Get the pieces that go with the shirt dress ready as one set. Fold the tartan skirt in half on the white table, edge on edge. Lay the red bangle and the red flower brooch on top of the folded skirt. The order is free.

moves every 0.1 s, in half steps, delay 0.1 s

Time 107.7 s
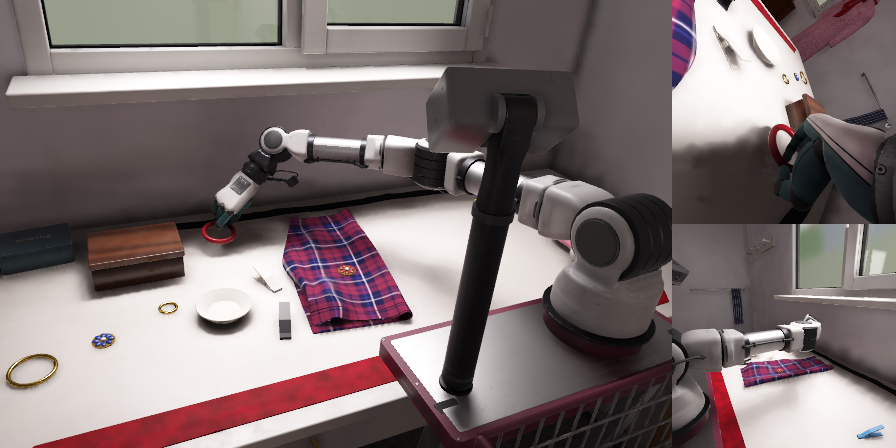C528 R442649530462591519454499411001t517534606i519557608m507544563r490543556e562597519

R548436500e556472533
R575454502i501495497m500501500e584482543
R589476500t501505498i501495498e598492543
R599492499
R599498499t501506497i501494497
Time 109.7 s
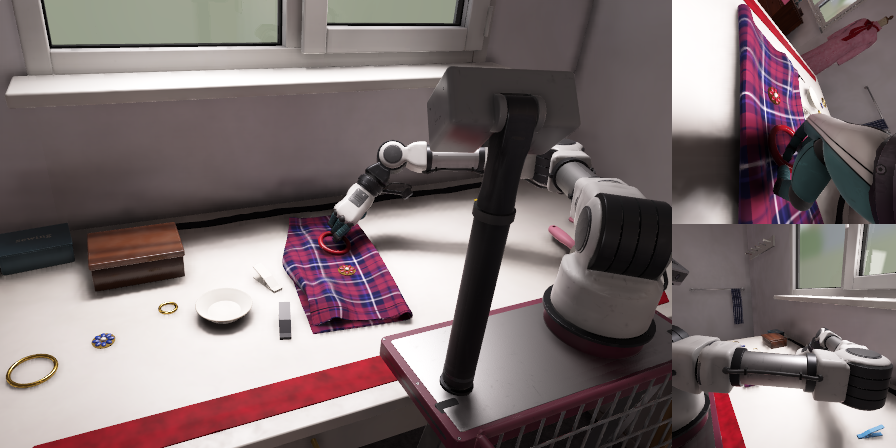C528 R510659532462591519454499411001t518534606i519556608m507545563r490544556e633602533

hold
hold
hold
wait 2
R497498497
hold
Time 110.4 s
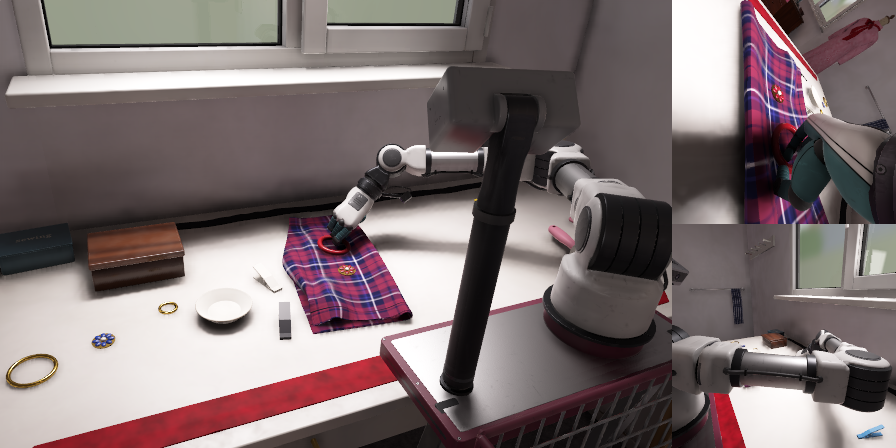C528 R510659532462591519454499411002t518534607i519556607m507545563r490544556e633602533

hold
hold
Rt500503499i501498499
R499496499t499500500i500499500
R499494499t500498500i500502500
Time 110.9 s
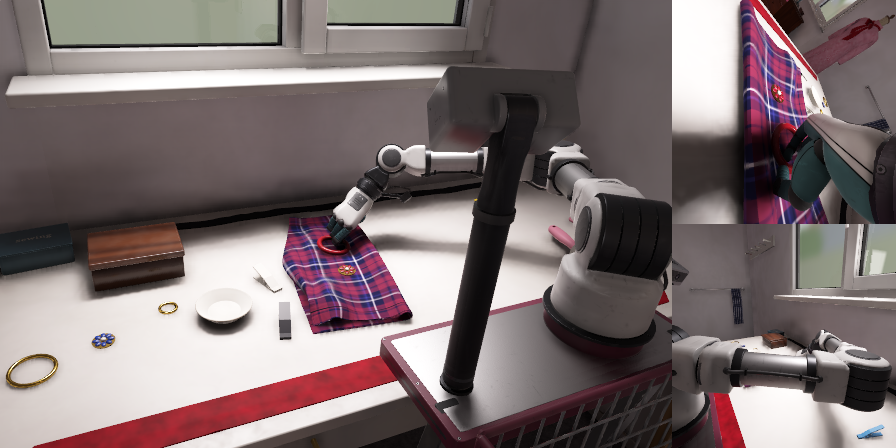C528 R510659532462591519454499411002t518534607i519556608m507545563r490544556e632602533

Rt500495501i499504500
R500494497t499489499i498512499m500499503r500499502
R500492497t499491501i498513500m500499507r500499505
R499484499t499495500i499508500m500498507r500499505
R499474499t500499499m500500506r500499505
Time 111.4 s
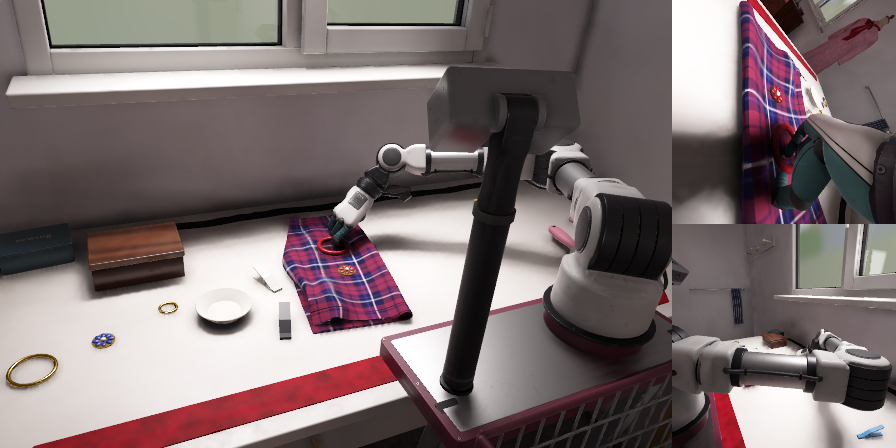C528 R510658532462591519454499411019t517523607i517570608m507543569r490542560e632601533

R500458497t500500499m500500504r500499505e503484500
R502442496m500500503r500498504e506476500
R505428493r500499503e508464500
R510416491e513454499
R515410487e517452498
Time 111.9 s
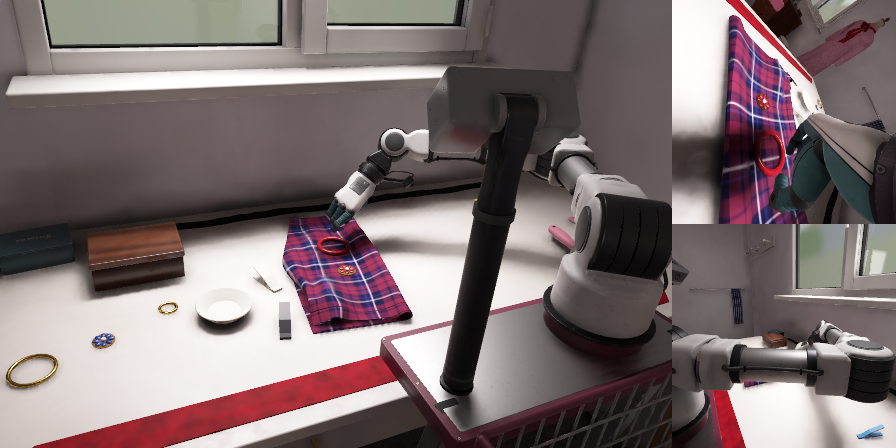C528 R511645531462591519454499411018t517523606i517570608m507543574r490540566e634593533

R516412485e519454497
R516422485e517458495
R515434487e514466495
R511450488
R506464492
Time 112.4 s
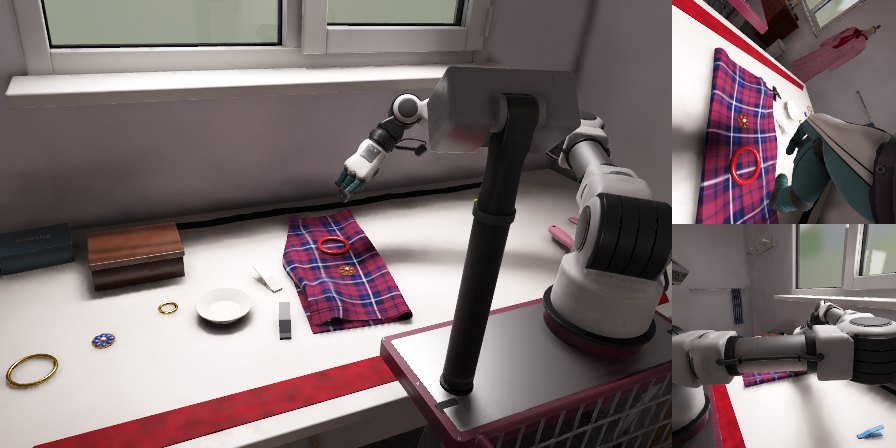C528 R515624528462591519454499411018t517523606i517570608m507543574r490541566e639582532

R502480496
R500490497
hold
hold
hold
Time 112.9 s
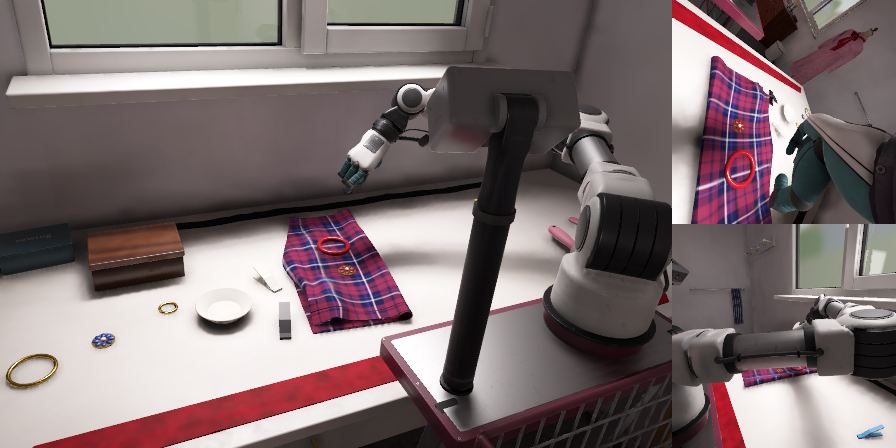C528 R516622528462591519454499411018t517523606i517570608m507543574r490541566e639581532

hold
hold
hold
hold
hold
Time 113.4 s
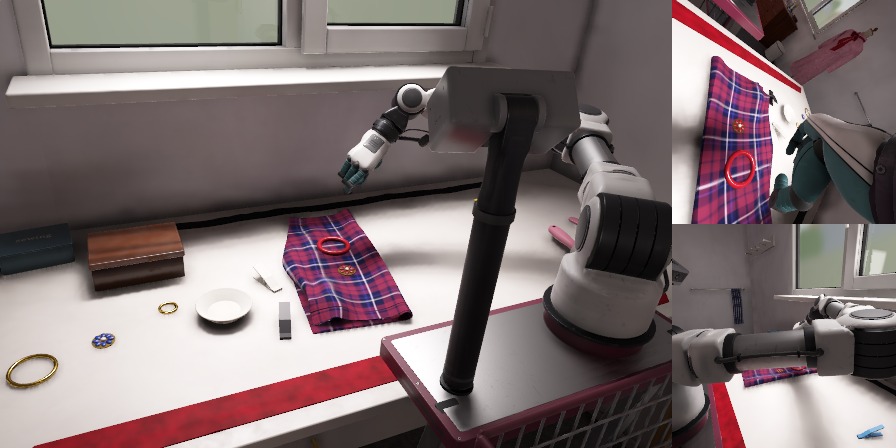C528 R516622528462591519454499411018t517523606i517570608m507543574r490541566e639581532

done
